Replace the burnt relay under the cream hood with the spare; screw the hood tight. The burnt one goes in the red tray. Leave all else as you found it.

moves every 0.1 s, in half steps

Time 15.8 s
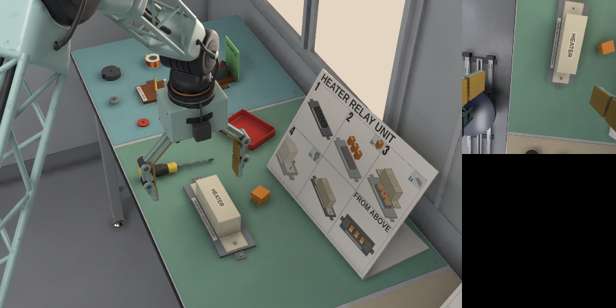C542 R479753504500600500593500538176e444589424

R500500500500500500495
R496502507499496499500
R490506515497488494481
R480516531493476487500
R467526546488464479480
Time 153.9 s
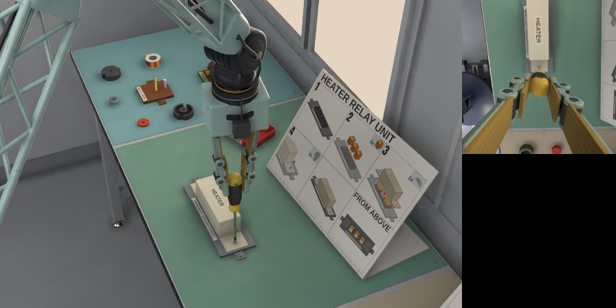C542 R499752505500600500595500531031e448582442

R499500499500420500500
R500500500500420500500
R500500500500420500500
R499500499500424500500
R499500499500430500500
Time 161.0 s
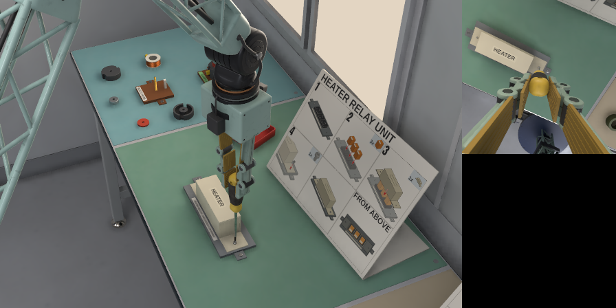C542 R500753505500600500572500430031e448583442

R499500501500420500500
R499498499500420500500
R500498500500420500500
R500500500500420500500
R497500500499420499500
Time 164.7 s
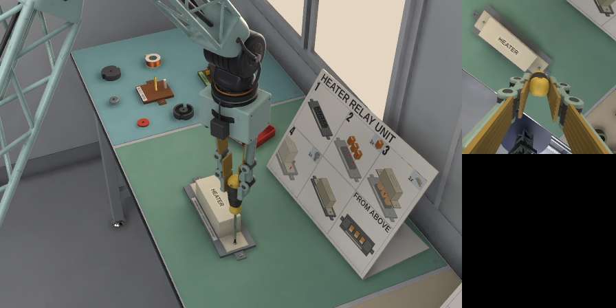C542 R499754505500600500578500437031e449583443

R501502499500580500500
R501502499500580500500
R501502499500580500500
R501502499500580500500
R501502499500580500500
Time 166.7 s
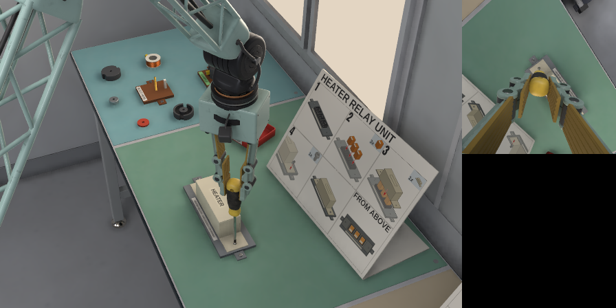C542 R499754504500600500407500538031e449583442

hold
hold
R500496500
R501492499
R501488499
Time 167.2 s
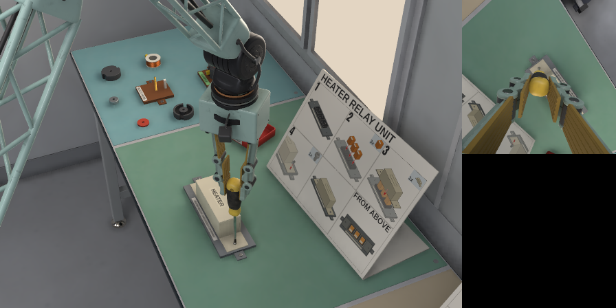C542 R499754504500600500407500538031e449583442

R501490501500496500500
R501496501500472500500
R501500501500446500500
R500500500500430500500
R500498500500424500500
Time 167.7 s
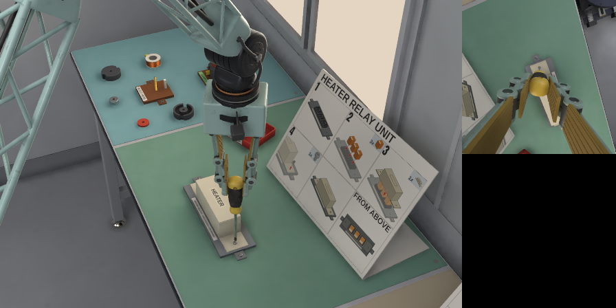C542 R500753504500600500400500502031e448582441

R503500500500422500500
R503500500500422500500
R501500501500422500500
R501498501499422499500
R501500501499420499500
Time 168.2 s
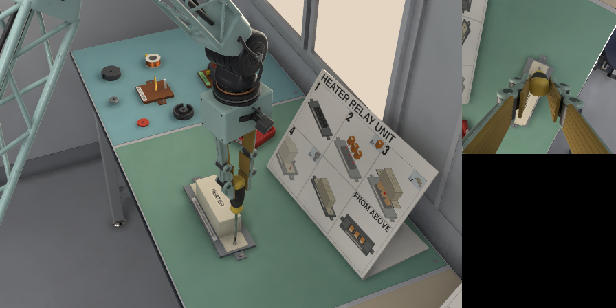C542 R500753504500600500426500433031e449582441

R500500503500420500500
R500500503500420500500
R500500503500420500500
R500500503500422500500
R500498500500420500500
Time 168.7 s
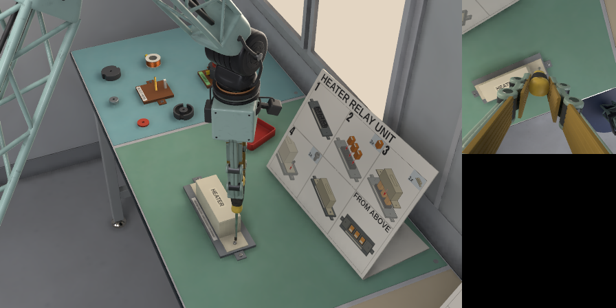C542 R500753505500600500495500400031e449583442

R500498500500420500500
R499500501500420500500
R499500501497422500500
R499500501499422499500
R499498501500420500500
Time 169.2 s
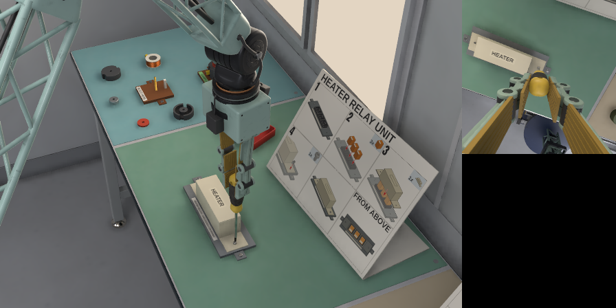C542 R500753505500600500566499425031e448583442

R499498501500420500500
R499500501500420500500
R499500501500420500500
R499500499500420500500
R499500499500422500500
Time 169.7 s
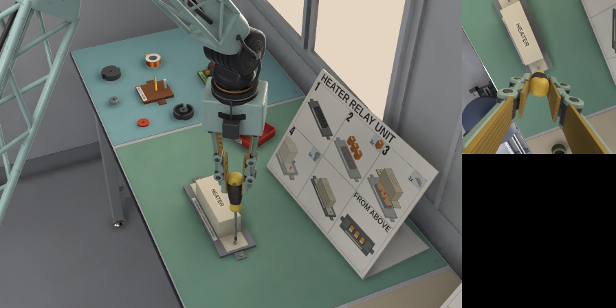C542 R499753505500600500600500493031e448583442

R499500499500422500500
R499500499500420500500
R499498499500420500500
R499500499500420500500
R499500499499420499500
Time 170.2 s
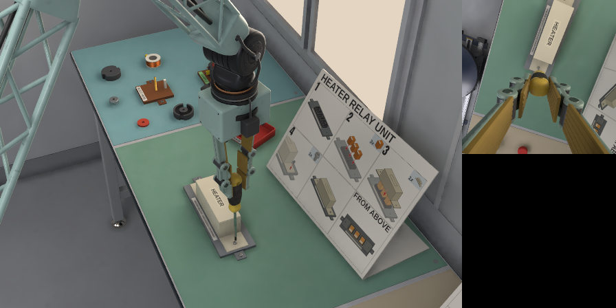C542 R499753505500600500576500565031e448582441

R499502499499424499500
R499500499499430501500
R500500497499446501500
R499500499500474500500
R500500500
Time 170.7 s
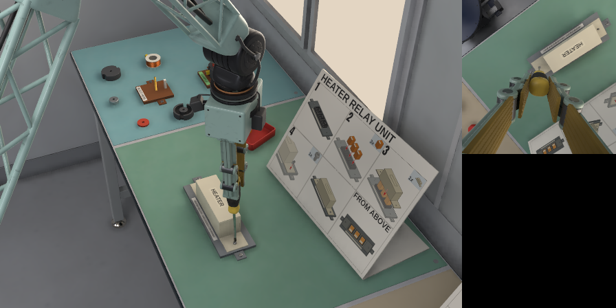C542 R499753505500600500531500595031e448582442

hold
hold
R497502500
R497504500
R497506500500498500500
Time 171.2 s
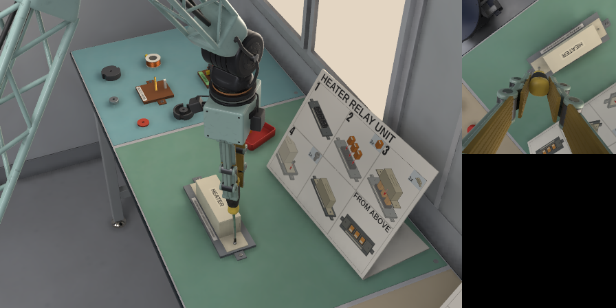C542 R498754505500600500531500595031e448582442

R500508500500502500500
R501506501500524500500
R501502501500548500500
R501502501500566500500
R501502501500576500500
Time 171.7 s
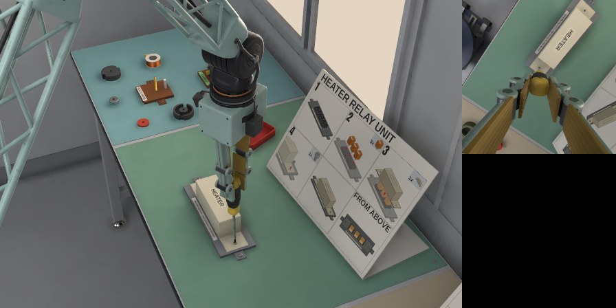C542 R499755505500600500566500575031e448583443

R501502501500578500500
R501502501500578500500
R501502501500580500500
R501502501500580500500
R501502501500580500500
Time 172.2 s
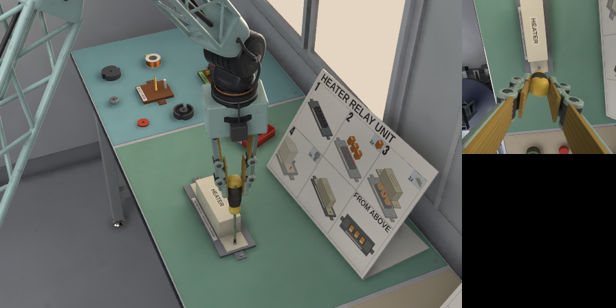C542 R499755506500600499600500508031e449584443

R501502499501580499500
R501502499501580499500
R503502500500578500500
R503502500500580500500
R501502499500580500500
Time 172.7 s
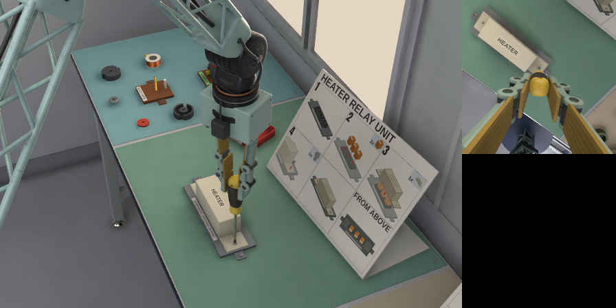C542 R500755505500600500576500435031e449584443

R501502499500580500500
R503502500500580500500
R501502499500580500500
R499502499500580500500
R500502500500580500500
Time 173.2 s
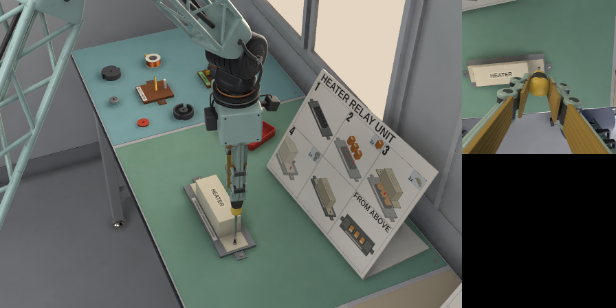C542 R500755505500600500509500400031e449583442

R500502500500580500500
R500502497500580500500
R500502497500580500500
R500502497500580500500
R499502499500580500500
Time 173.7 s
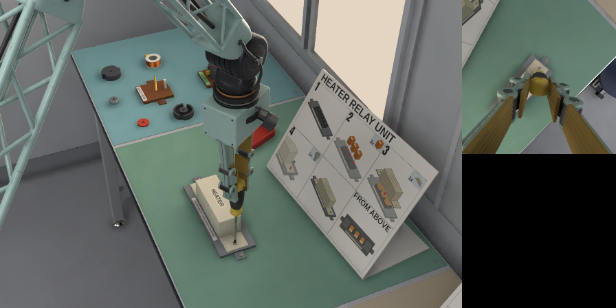C542 R500755504500600500437500422031e449583442

R499502499500578500500
R499502499500580500500
R499502499500580500500
R499502499500580500500
R499502501500578500500
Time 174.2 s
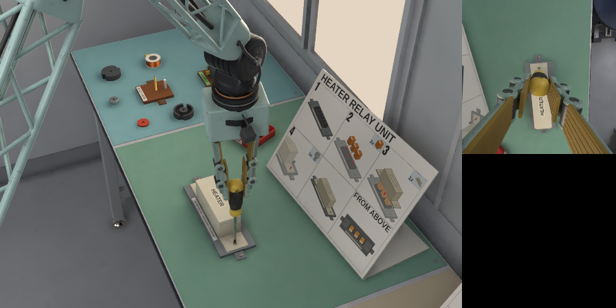C542 R499755504500600500401500489031e449583442

R499502501500578500500
R499502501500570500500
R500502500500556500500
R500502500500532500500
hold
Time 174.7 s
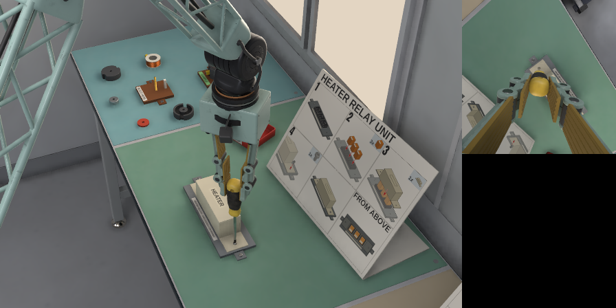C542 R499755504500600500407500538031e449583442

hold
R500496500
R500492500
R500488500
R500490500500496500500
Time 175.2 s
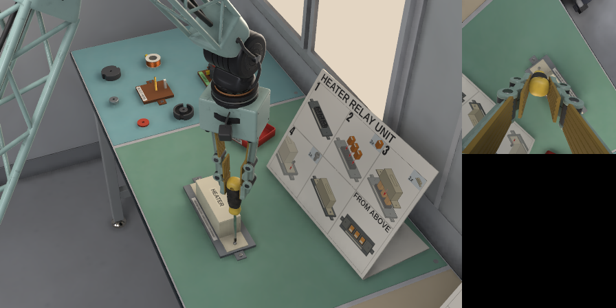C542 R499753504500600500407500537031e448582441

R500496500500472500500
R503500500500446500500
R503500500500430500500
R503500500500424500500
R500500500500422500500
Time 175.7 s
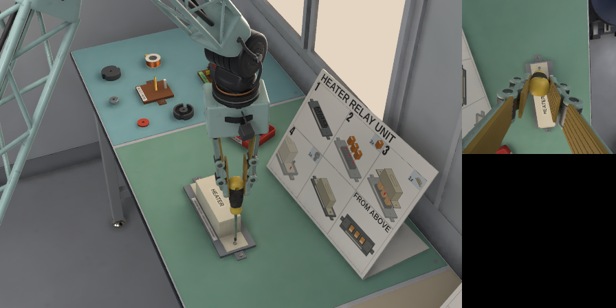C542 R500753504500600500402500480031e449582441

R501500501500422500500
R501498501500420500500
R501498501500420500500
R501500501499422499500
R501500501499422499500
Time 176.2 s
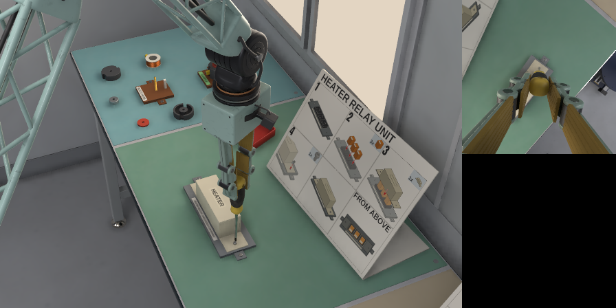C542 R500753504501600500444500417031e449582441

R501500501500420500500
R501500501500420500500
R500500503500420500500
R500498503500420500500
R499498501500420500500
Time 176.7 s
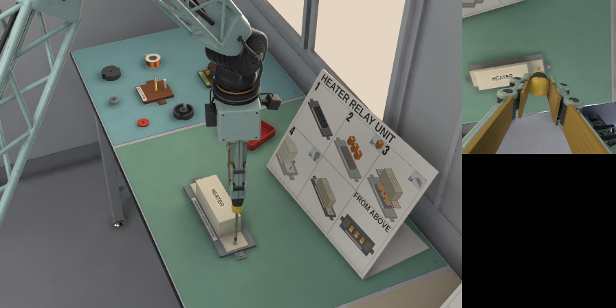C542 R500753505500600500518500402031e449583442

R499500501500420500500
R499500501500422500500
R499500501500422500500
R499500501500420500500
R499500501499420499500
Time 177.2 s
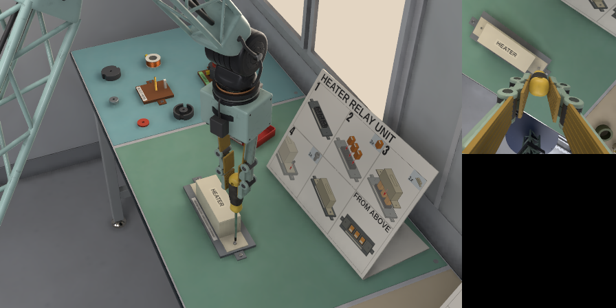C542 R500753505500600500582500442031e449583442

R499498501499420499500
R497498500500420500500
R497500500500420500500
R499500499500422500500
R499500499499422501500
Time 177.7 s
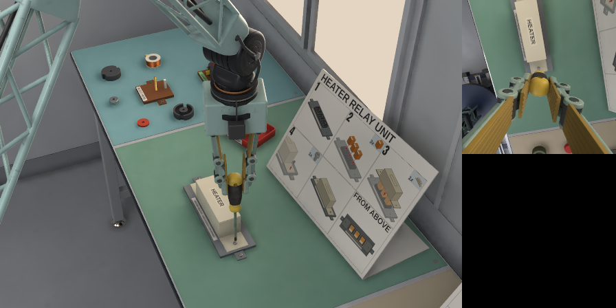C542 R499753505500600500599500516031e448582442

R499500499499420501500
R499500501500420500500
R499498499500420500500
R499500499500420500500
R499502499500424500500
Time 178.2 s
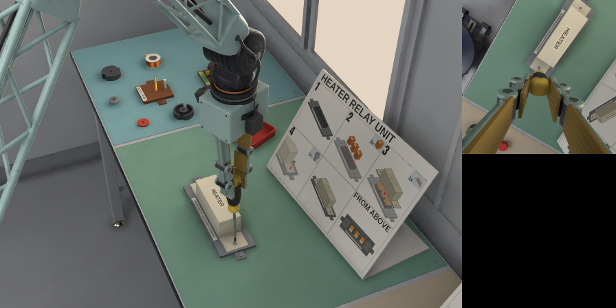C542 R499753505500600500559500581031e448583442

R499502499500430500500
R500500497500448500500
R501498499500476500500
R500498500500494500500
hold
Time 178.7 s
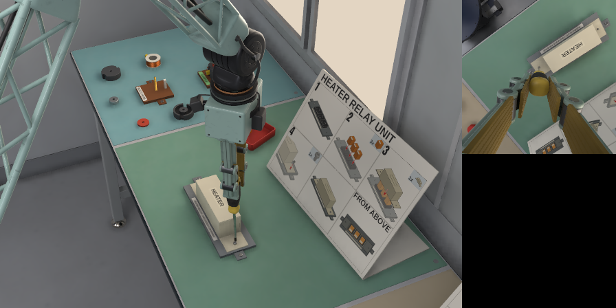C542 R499753505500600500532500595031e448582442

hold
R497502500
R497504500500498500500
R499508501
R500508500500504500500
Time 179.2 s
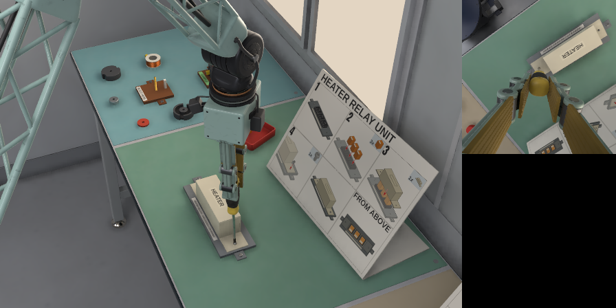C542 R498754505500600500531500595031e448583442

R500506500500526500500
R500504500500548500500
R501502501500564500500
R501502501500574500500
R501502501500578500500
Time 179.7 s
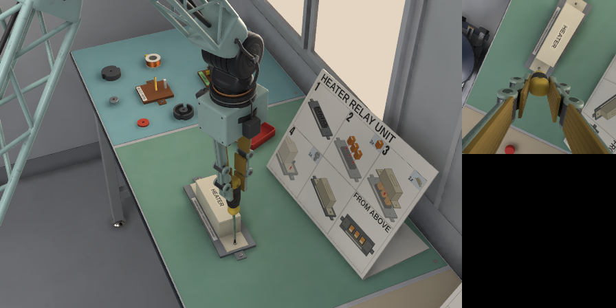C542 R499755505500600500576500565031e448583443

R501502501500578500500
R503502500500578500500
R503502500500578500500
R501502499500578500500
R501502501500578500500
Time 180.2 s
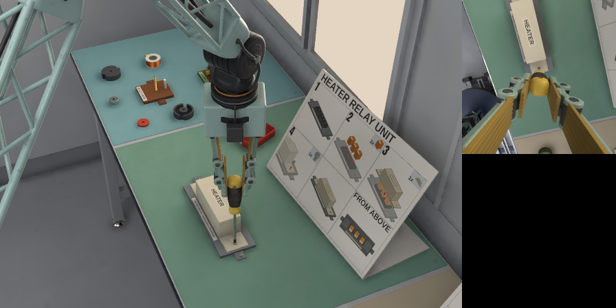C542 R499755505500600500600500494031e449583443

R501502501500578500500
R503502500500578500500
R501502499500574500500
R501502499500564500500
R501502499500554500500
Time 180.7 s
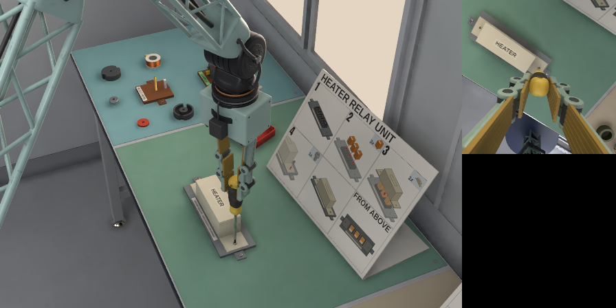C542 R500755505500600500573500432031e449584443

R501502499500544500500
R501502499500540500500
R500502500500544500500
R500502500500550500500
R500502500500550500500
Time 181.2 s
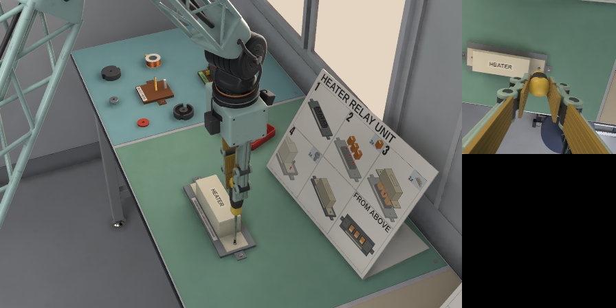C542 R500755505500600500537500407031e449584443

R500502500500550500500
R501502499500552500500
R500502497500552500500
R500502497500552500500
R499502499500552500500
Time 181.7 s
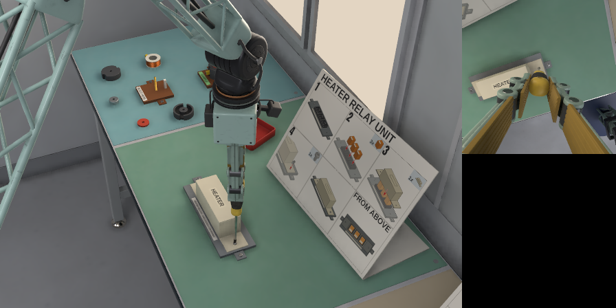C542 R500755505500600500489500401031e449583442

R500502500500552500500
R500502500500552500500
R500502500500552500500
R499502499500550500500
R500502500500544500500
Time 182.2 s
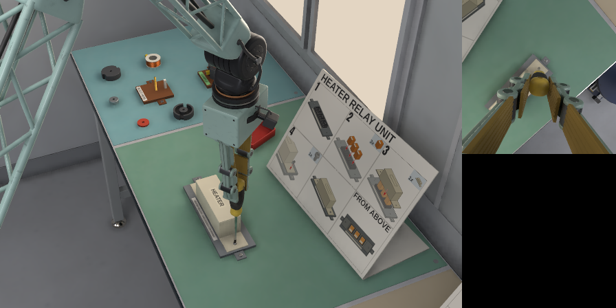C542 R500755504501600500445500416031e449583442

R500502500500530500500
R500502500500516500500
hold
hold
hold
R500502500500500500500
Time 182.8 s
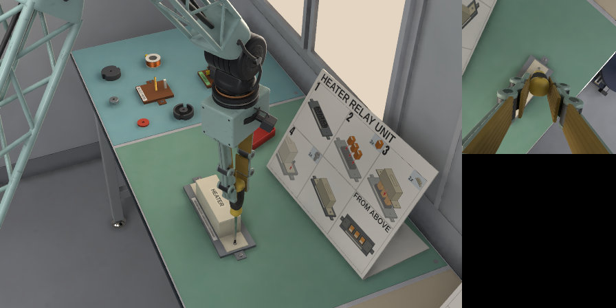C542 R500755504501600500438500422031e449583442

R500500500500498500500
R500496500500494500500
R500484500500492500500
R499450501
R497420506499494499500
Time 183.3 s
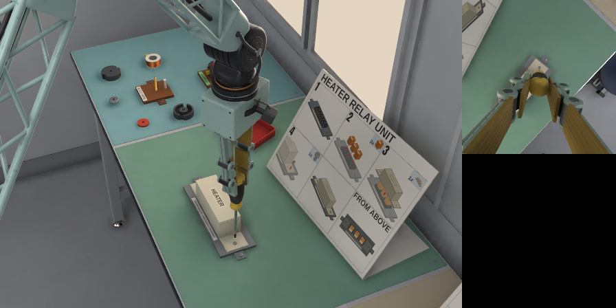C542 R500748505501600500441501419031e447581440

R485420522494474494500
R477442542490452490500
R468468553487440487500
R465488556486436486500
R464498555486436486500
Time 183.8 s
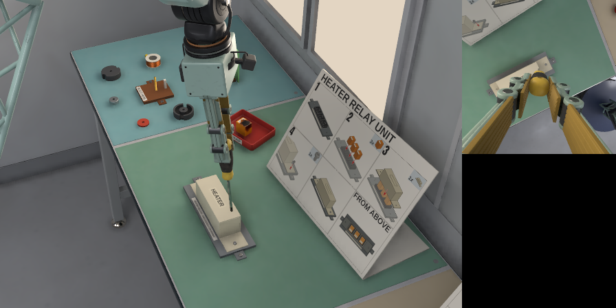C542 R492736517513599494487495401031e435577443

R462502553486436486500
R462504550485436487500
R462506547482436487500
R461508546482436487500
R461508546482438487500
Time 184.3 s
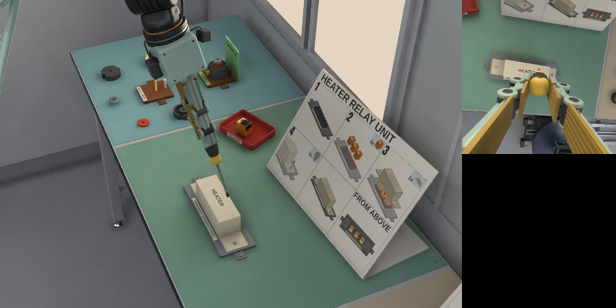C542 R482738530530595490545477414031e424581454

R461512543479440487500
R460514542479440487500
R461514540478438485500
R461514538476440487500
R463520536473440487500
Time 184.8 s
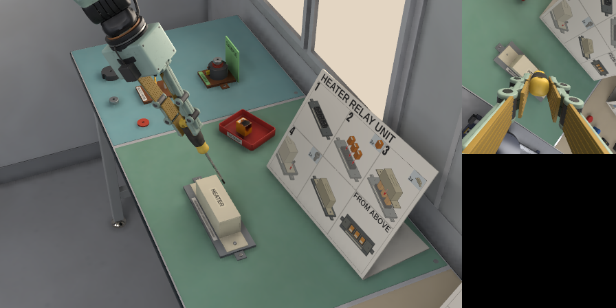C542 R471742541547588491579454460031e412586464

R464520535472440485500
R466522533472442485500
R464524532471442487500
R466524531469444485500
R468524528469444485500
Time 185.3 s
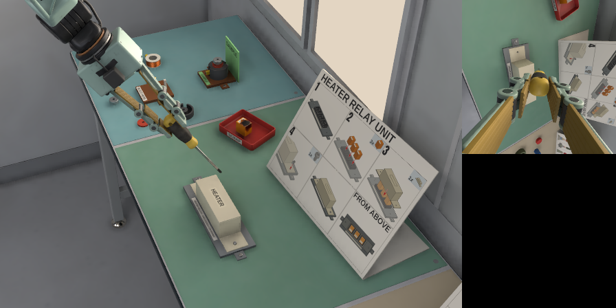C542 R462748550562579497577440521031e401592474

R470528526468444484500
R471528525468446484500
R473530524466446482500
R476530524465446484500
R477530522465446484500
